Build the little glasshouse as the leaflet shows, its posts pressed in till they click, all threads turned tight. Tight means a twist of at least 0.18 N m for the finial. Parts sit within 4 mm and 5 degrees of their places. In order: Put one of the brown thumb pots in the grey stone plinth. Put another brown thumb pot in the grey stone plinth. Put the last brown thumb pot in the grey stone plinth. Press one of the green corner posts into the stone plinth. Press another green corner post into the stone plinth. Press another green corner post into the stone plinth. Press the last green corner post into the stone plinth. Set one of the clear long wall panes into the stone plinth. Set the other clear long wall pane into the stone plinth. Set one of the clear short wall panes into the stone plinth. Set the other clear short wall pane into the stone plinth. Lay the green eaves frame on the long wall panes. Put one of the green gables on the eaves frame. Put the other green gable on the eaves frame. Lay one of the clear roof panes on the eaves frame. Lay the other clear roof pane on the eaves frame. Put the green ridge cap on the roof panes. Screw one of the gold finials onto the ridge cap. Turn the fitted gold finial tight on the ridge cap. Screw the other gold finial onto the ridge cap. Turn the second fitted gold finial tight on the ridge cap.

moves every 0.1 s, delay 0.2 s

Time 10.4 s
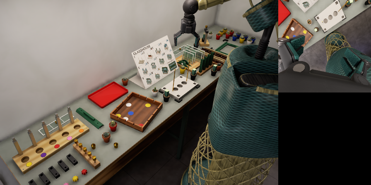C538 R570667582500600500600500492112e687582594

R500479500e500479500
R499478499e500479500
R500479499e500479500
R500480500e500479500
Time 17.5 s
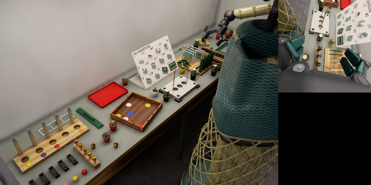C538 R641713676448579468438491578112e770629636

R530519511505496490500e506505498
R528516510504497491500e504504499
R525514509504497492500e503503499
R522512508504497493500e503503499
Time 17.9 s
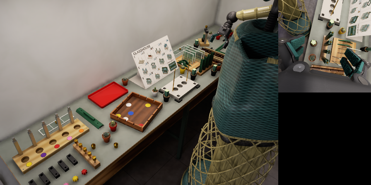C538 R656722681462588471432495573112e773632635

R519510507503498493500e503503499
R516507506502498494500e502501499
R512506504501499496500e502501499
R509504503501499497500e502501499
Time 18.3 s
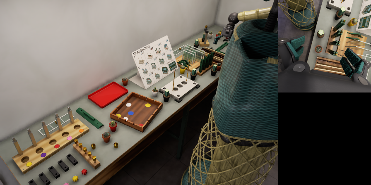C538 R665727685471592474429498571112e775633635

R505502502501499498500
hold
R500500500
hold
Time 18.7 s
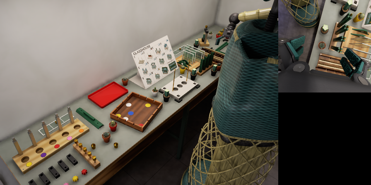C538 R669729686476594475428500570112e775633635

hold
R499509500500500500460
R499519500500500500460
R499530500500500500460e498516504
R500537500500500500474e497521505
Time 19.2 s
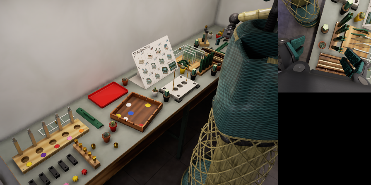C538 R669730686476594475428500569110e775634635

R501538499e496520505
R500534500e495518505
R499526500e496516504
R499519499
